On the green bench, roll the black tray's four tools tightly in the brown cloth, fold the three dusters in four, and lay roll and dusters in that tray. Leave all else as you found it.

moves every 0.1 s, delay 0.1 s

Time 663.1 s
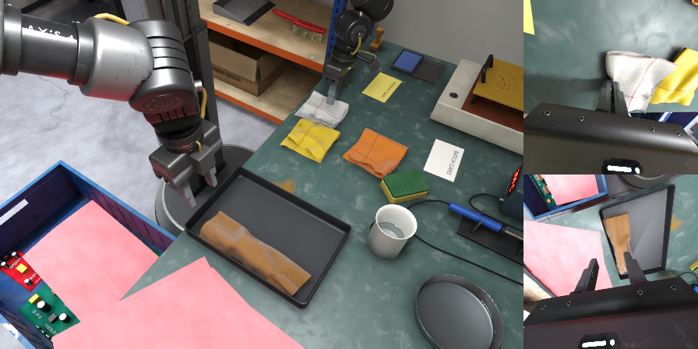C552 R471630347509599494561500579045e422529319 L550678461488598482444478420003e577572521

L501498506501501500513
L502496505
L502495502501500500510
L501496501502500499500
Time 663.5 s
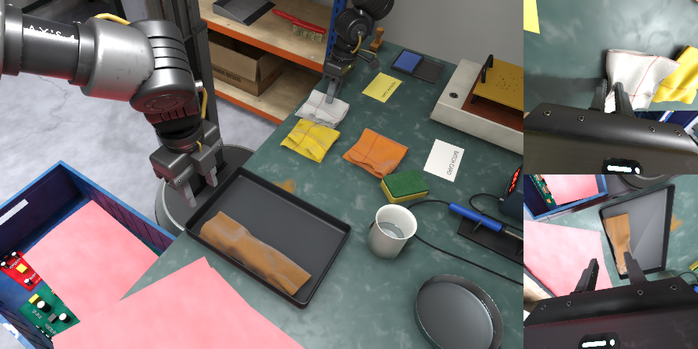C552 R471630347508599494561500580045e422529319 L550677463488598483443479421016e578572522

L500498500503500498510
L500499500503500497500
L501500500503500497510
L501500500503500498500
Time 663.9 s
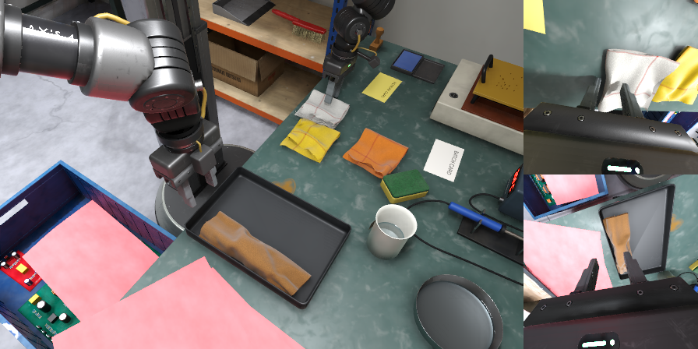C552 R471630347508599494561500580045e422529319 L550676463491599487443484420043e578571520

L500500501504500498509
L500500500504500498500
L500500500503500498500
L500501500502500499500
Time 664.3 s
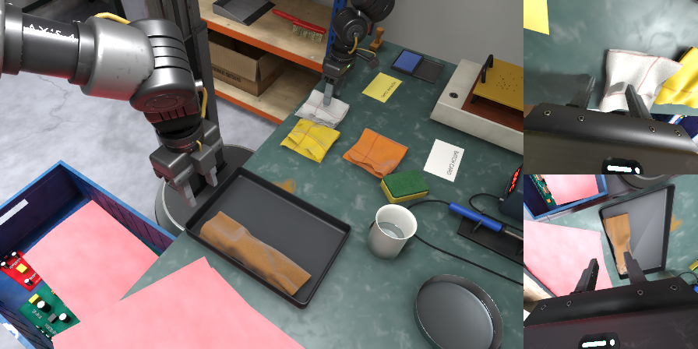C552 R471630347508599494561500579045e422529319 L551676463494599492442490419055e578572516

L499502501
L500504501
L500506501
L500507500
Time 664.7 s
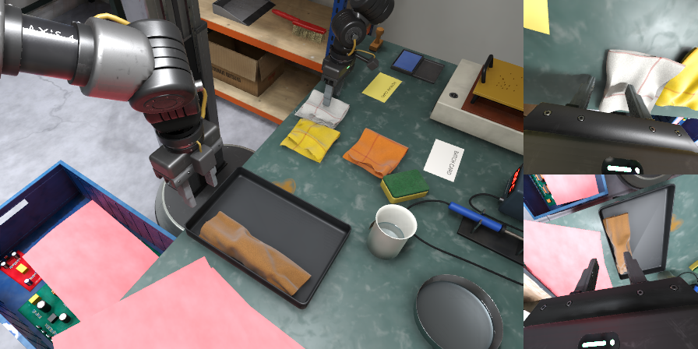C552 R471630347508599494561500580045e422529319 L551677463494600493442491419055e577573516

L500507500
hold
L500501500500500500496
L499501499
